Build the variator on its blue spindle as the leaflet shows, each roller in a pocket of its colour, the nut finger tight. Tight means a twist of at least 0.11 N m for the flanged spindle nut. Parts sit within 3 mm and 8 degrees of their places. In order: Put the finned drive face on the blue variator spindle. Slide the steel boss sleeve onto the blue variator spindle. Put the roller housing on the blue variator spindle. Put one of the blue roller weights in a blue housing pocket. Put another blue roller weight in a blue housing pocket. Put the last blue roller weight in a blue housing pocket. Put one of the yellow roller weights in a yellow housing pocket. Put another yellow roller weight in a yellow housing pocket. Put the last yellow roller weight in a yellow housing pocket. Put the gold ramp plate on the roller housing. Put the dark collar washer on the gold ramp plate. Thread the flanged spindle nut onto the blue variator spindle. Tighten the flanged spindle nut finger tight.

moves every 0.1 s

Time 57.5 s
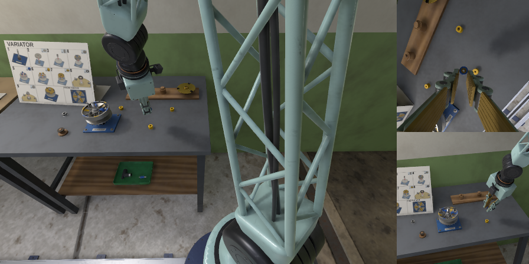C548 R445620395487593535538538415018e500446312

hold
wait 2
R499500500
R494498501501499502500
R484496503502498505500
R473493505502497509500
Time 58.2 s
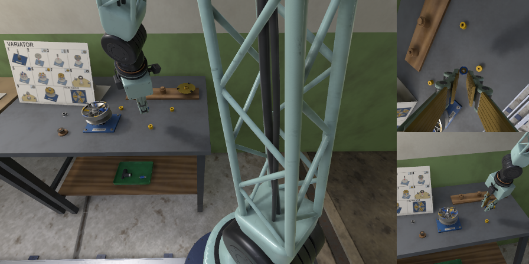C548 R440619396483591537538540417018e500446312

R464489506503496512500
R458485506504495515500
R456481505504494517500
R458479505504494517500
R464480503504495516500
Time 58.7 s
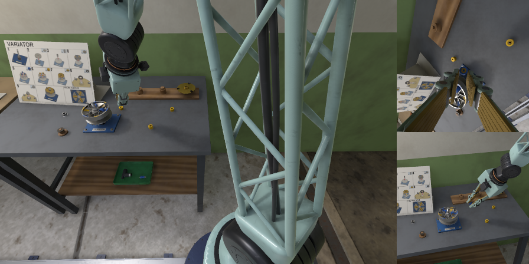C548 R419610398459582539533554422018e500446312

R473483502503496513500
R482488502502497509500
R492494501501498505500
R498498500
hold
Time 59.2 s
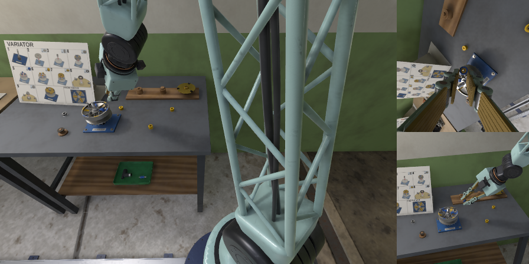C548 R413606399449576540530559425018e500446312

hold
R492501497497504503500
R484501494493509508500
R480502493489514512500
R480501493486516515500
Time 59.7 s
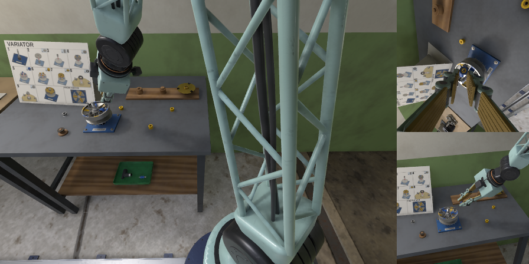C548 R406607396446575539510552415018e498447313

R479502492484518518500
R479502492482520519500
R479502492481521520500
R480502493481521521500
R479504493482521521500
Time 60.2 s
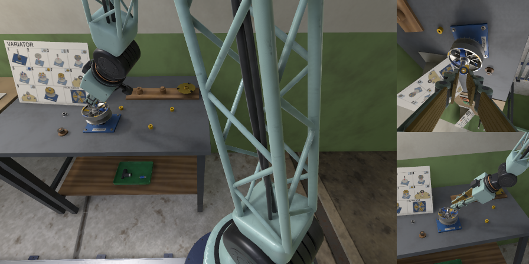C548 R395607393436567538463517409018e492449316

R479506493483520520500
R480509495485517517500
R481512496487514514500
R485516499492509509500
R490517501496504504500
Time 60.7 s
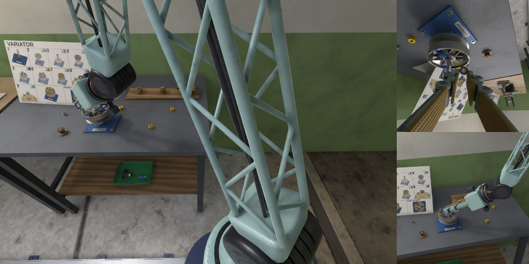C548 R386614391432560542440486421018e481455321

R495511501
hold
hold
R501499500500500500500
R500500500
hold
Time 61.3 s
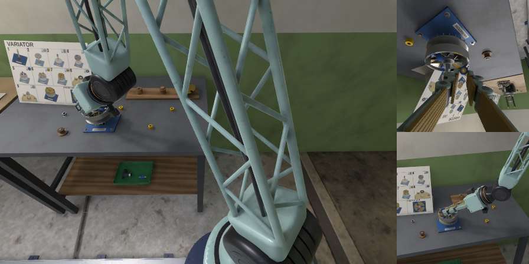C548 R385615391431560541440485422018e478457324

R499501500
R498506501
R496511502
R495512503
R496509502
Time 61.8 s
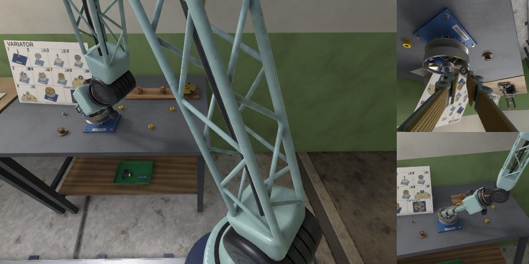C548 R384619391431560541440485422018e475459326

R497507502
R498505501
R499503501500501500500
hold
hold
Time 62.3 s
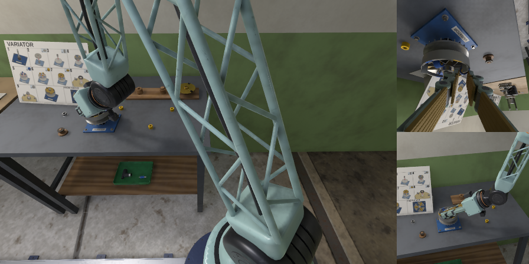C548 R383621392431560542439485422018e473461328

hold
R500500500500500500510
R500500500500500500506
hold
hold
hold
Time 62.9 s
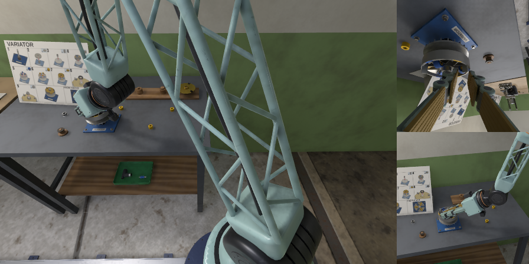C548 R383621392432560542439485422025e472461328

hold
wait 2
R502489499
R503477499501499500500
R505468499506493498500
R506468501512486495500
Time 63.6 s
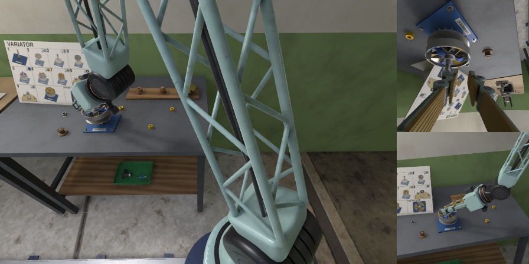C548 R385612392430559541444491418025e479456323

R509470505517480493500
R511474508520476491500
R513484513521474489500
R514491514522475488500
R513498516521475488500
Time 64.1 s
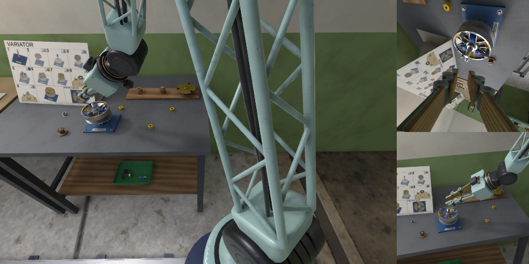C548 R391602397425559531486532406025e492451322

R512502516521475487500
R512505516521475487500
R510506513521475487500
R509507513520475488500
R509508513520475488500
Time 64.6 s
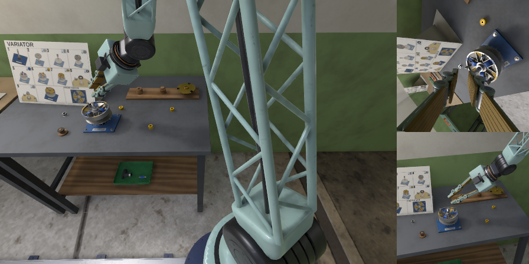C548 R396605405427566520537562431025e496453330

R509508512520475488500
R508508512520475488500
R508509512520475487500
R508509511520474487500
R508508511520474488500
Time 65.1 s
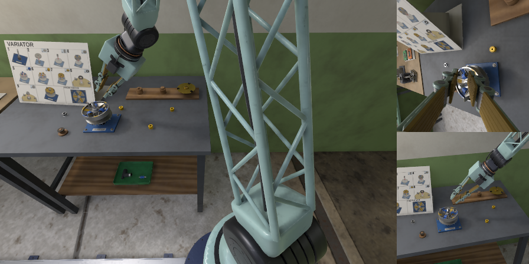C548 R401609411435575513573566483025e496455335

R509509511519474488500
R508510511519474488500
R508510512519474488500
R507510511518473488500
R507510511518473487500
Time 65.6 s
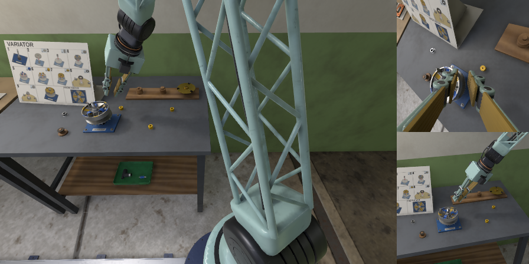C548 R405614417446583510578546543025e494458339

R508513511517473487500
R508514512517473487500
R508517513516473487500
R506517510515473487500
R504519508512476489500
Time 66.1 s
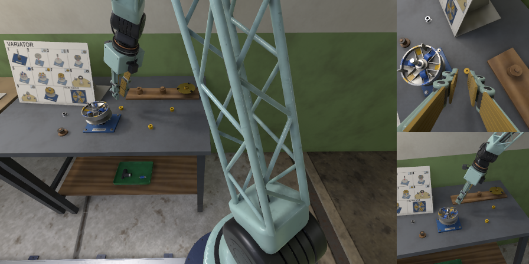C548 R409623423459591511550512585025e489462343

R502520507510480490500
R501519504507486492500
R499516502504491495500
R499510500502496497500
R500503500501499499500
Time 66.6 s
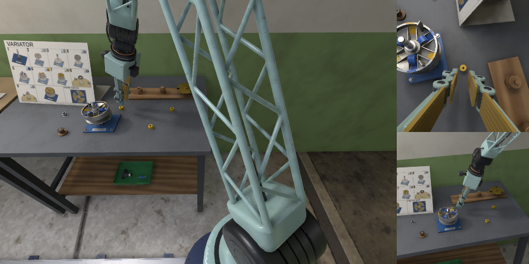C548 R409630425466593511533500594025e483466347

R500500499
hold
R499502500500500500506
R497510501
R495520502
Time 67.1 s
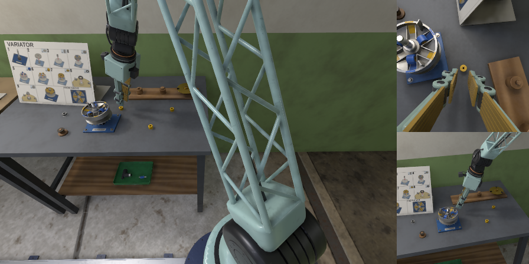C548 R408633425466593512533500594030e482467348

R494527503
R494525502
R495520502
R496514502
R499507501
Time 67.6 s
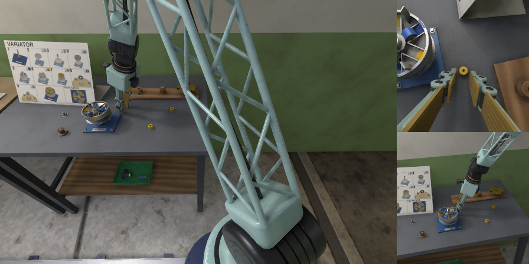C548 R405644426466593512533500594031e477473354

hold
hold
hold
R500501500500500500490
R500501500500500500490
R500501500500500500490
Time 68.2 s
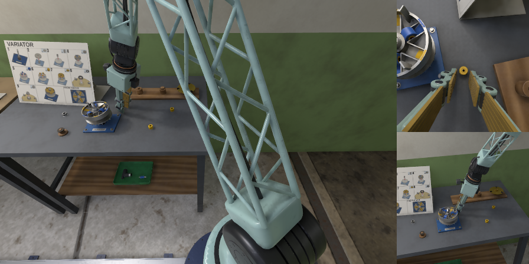C548 R406644426466593512533500594026e477473355

hold
R500500500500500500493
hold
hold
hold
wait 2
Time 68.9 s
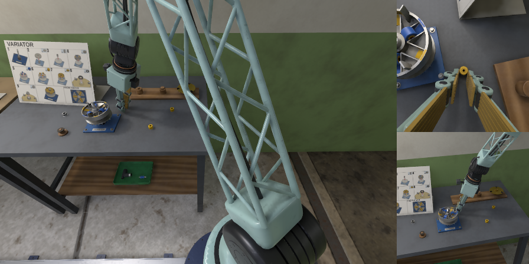C548 R406644426466593512533500594018e477473355

R500489500
R500478500499503501500
R500474499497511503500
R499480499494521506500
R499483498492527509500
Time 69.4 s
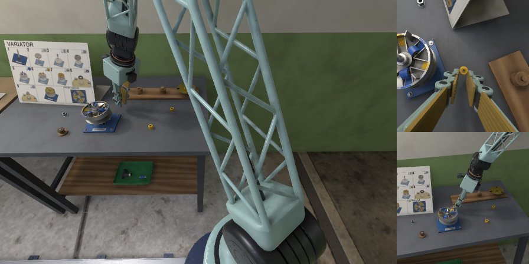C548 R405634426463592514552508585018e480469350

R499483497490530510500
R499485496489531511500
R498487497489531511500
R498488496489531512500
R498487496489530512500
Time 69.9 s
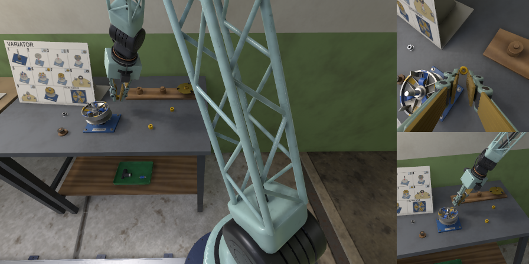C548 R405627424455587520585535540018e485463344

R498489495488530512500
R498489495487530513500
R498490494487529513500
R498491494487529514500
R497491494486528514500
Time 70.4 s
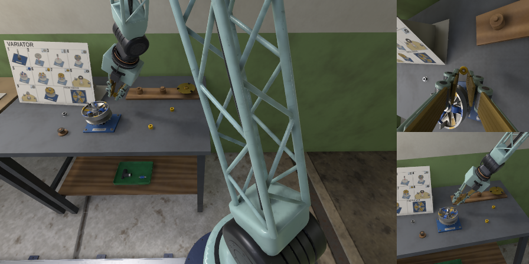C548 R404621421448581527580558481018e488460339

R497491494486528514500
R498491493486528515500
R498492493486528515500
R497492493485527516500
R496493491484526516500
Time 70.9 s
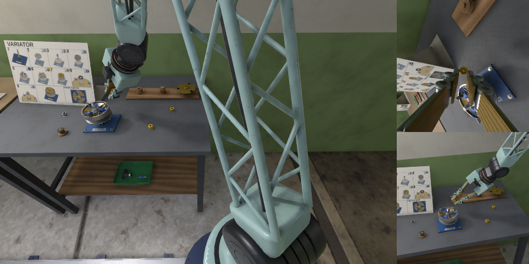C548 R402617417442574534540562432018e490457334

R496493491484527517500
R497493490485526518500
R496493490485525518500
R496493490484524518500
R495493488483524518500
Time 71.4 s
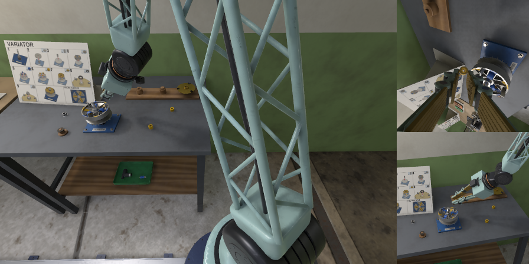C548 R400613412438566542484542411018e489455330

R494494487484523518500
R493496487486520517500
R492500488489515514500
R492507492493509509500
R493513497497504504500
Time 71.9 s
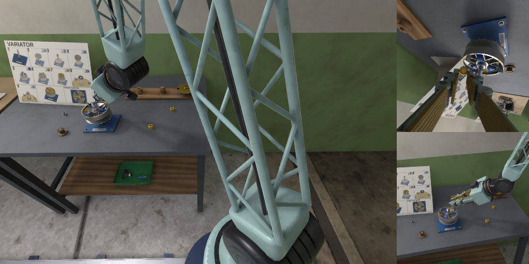C548 R397613406436560548451516414018e485455327

R495511501
hold
R501499500500500500500
hold
hold
R498506501500501500500
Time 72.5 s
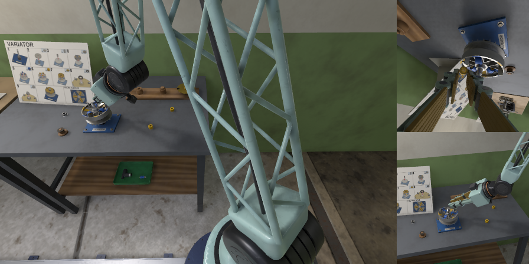C548 R396615406436560548451515414018e483457330

R495512502
R495513503
R497510502
R498507501
R498506501
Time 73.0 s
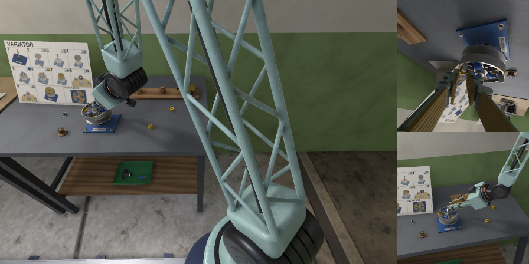C548 R394621407436560548450515415018e478461333

R499503501
hold
hold
hold
R500500500500500500510
R500500500500500500506
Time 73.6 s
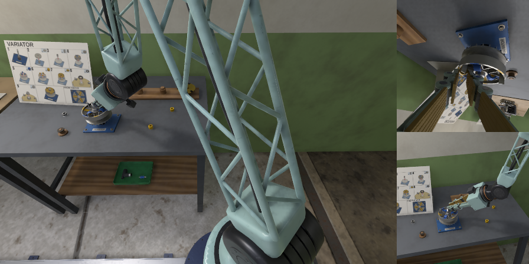C548 R394621407436560548450515415021e477461334

hold
hold
hold
hold
hold
hold
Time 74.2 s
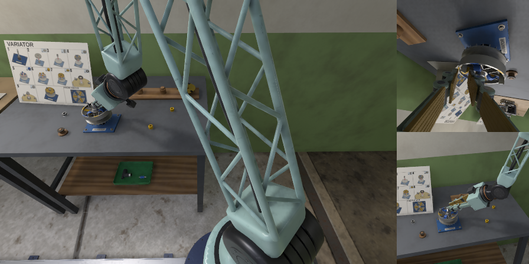C548 R394621407436560548450515415025e477461334

R503491498
R508481497
R519476498501499497500
R528480501502498493500
R534487504504496489500
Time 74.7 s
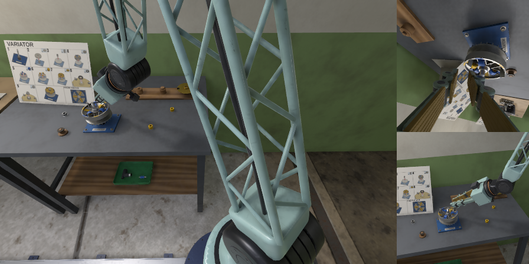C548 R401613407438562549452519414025e487455327

R535493505504495485500
R532499507504494483500
R527499505503493484500
R521501505503494486500
R517501504502495488500
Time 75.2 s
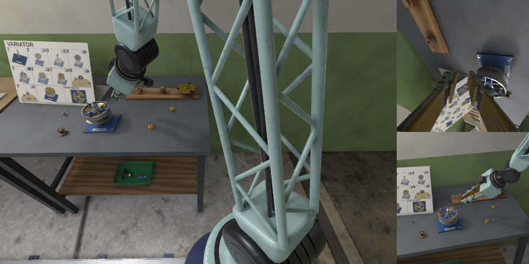C548 R416612410449572547469535412025e496450321

R512501503502496490500
R510501503501497492500
R505501501
hold
hold
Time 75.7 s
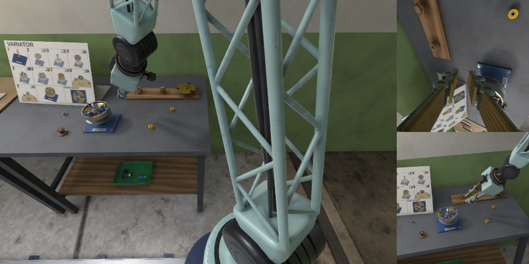C548 R420612410455577546477540411025e498449320

hold
hold
R501501500500500499500
R503504501500499497500
R505508502500497494500
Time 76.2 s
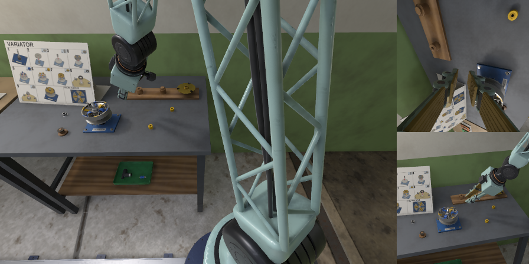C548 R421613411456577545478540411025e498449320

R507512502500494491500
R510515502500493488500
R514518504500492485500
R518519504499490482500
R521518505498489481500
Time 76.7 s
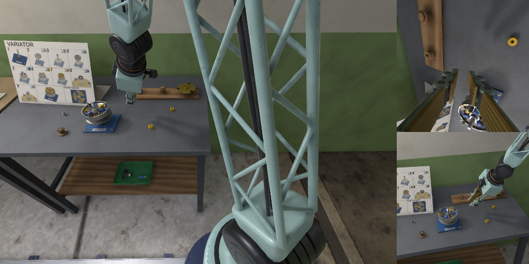C548 R427621412468586540501542409025e494452325

R525517506498488479500
R527516508498487478500
R530514508497487478500
R530511508497487478500
R531507508496487478500
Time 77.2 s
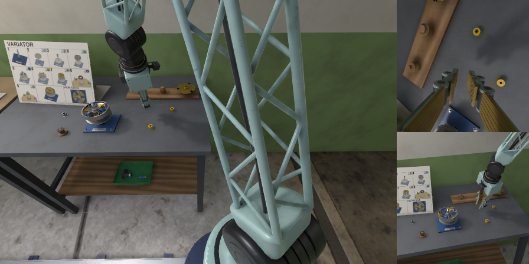C548 R441630415493595531537531412025e490456331

R530505507496488478500
R528503507496490480500
R525500506496491482500
R523499506497492484500
R519498505497493486500
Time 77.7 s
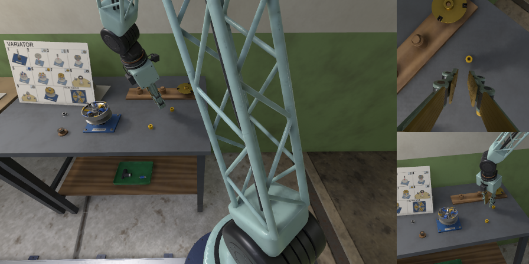C548 R455631418518595525560509421025e485460337

R514498503498495489500
R509498503499497493500
R505499501499499496500
R502499500500500498500
hold
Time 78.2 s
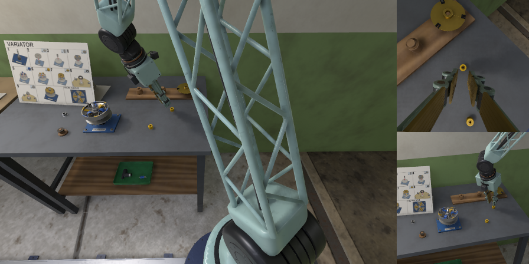C548 R459630420527594523565500424025e483461339

hold
hold
R502511502500500500506
R504522504
R505528505
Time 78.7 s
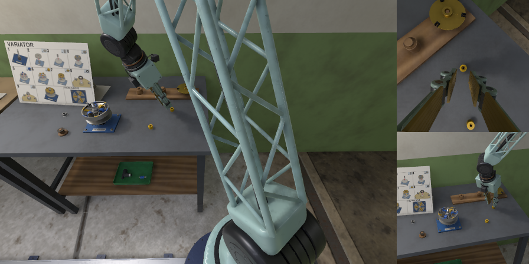C548 R460635420527593523565500424031e482463342

R506524504
R505519504
R503514503
R501507501
hold
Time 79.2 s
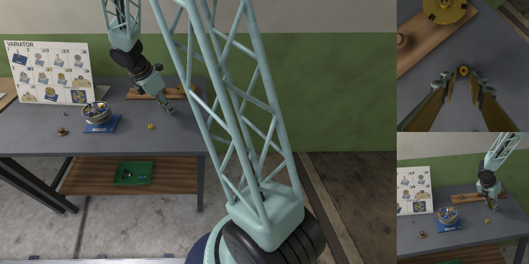C548 R462644422527593523565500424031e479468348

hold
R500501500500500500490
R500501500500500500490
R500501500500500500490
R500500500500500500493
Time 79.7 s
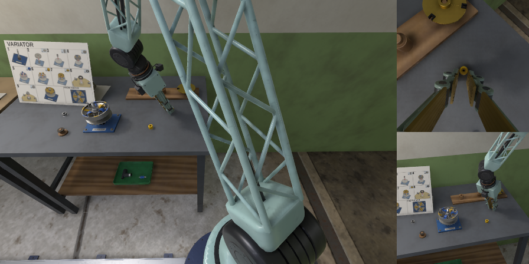C548 R462644422527593523565500424021e479468348

hold
hold
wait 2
R500489500
R499476500
R493464497497502504500
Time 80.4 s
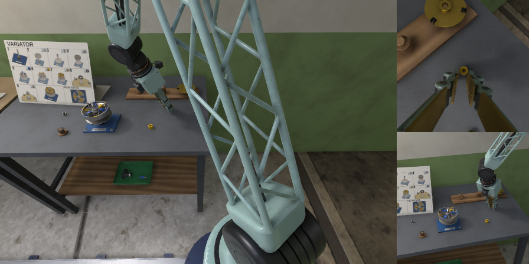C548 R462639422527593524565500424018e481465345

R487462495493504509500
R478465490489505513500
R470471488487505516500
R465477487485506518500
R462482486484507520500
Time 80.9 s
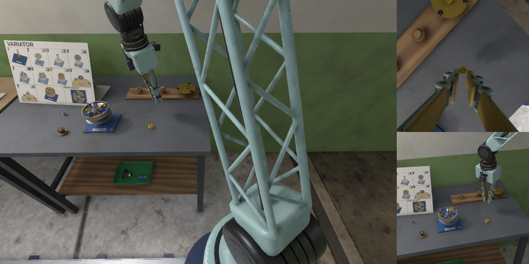C548 R450622417508599506558501419018e491458338

R460487485484508522500
R458490484483508524500
R457490483482508526500
R454490484481508528500
R451488482480509528500
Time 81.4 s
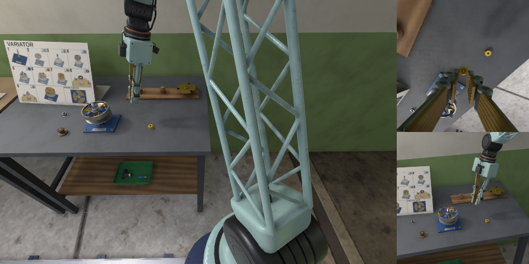C548 R428616408470593480547496412018e496460345

R449488481480510528500
R447489481481509527500
R449492482484508525500
R455498484487507520500
R464504486491505514500
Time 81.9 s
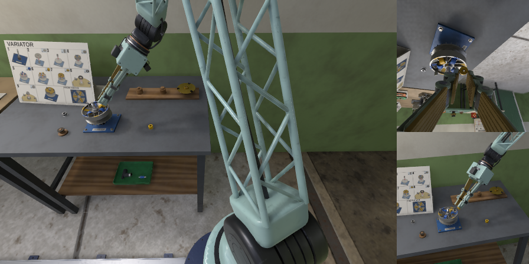C548 R402611398435566464537487408018e493468357

R476511490495503508500
R487514495497501504500
R495510498
hold
R500500499
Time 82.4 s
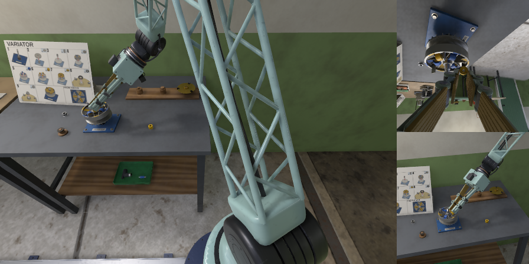C548 R395615395429559462536485408018e489473362

hold
R499502499
R497508499
R495512498
R495512498
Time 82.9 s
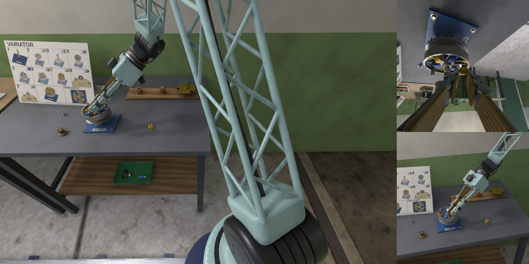C548 R394618394429559462536484408018e487474363

R497509498
R498507499
R498505499
R499503500
hold
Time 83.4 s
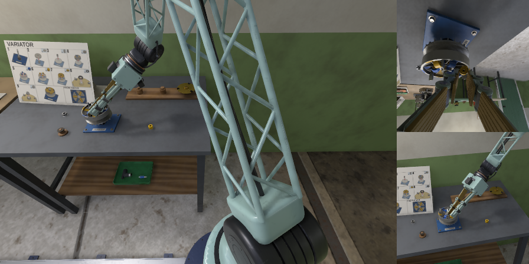C548 R392621394429559462536485408018e485476364

R500500500
hold
R500500500500500500510
R500500500500500500506
hold
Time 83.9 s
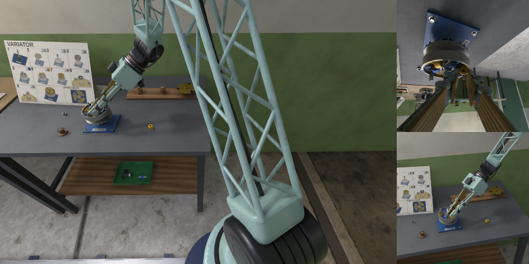C548 R392622394429559462536485408024e485476364

hold
hold
hold
hold
hold
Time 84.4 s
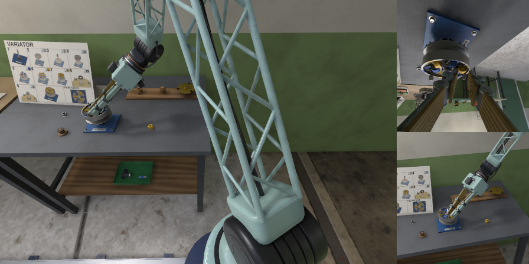C548 R392621394429559462536485408025e485476364

R503491501
R509482502501499499500
R520480500503497495500
R529485498505495489500
R534494494508492482500
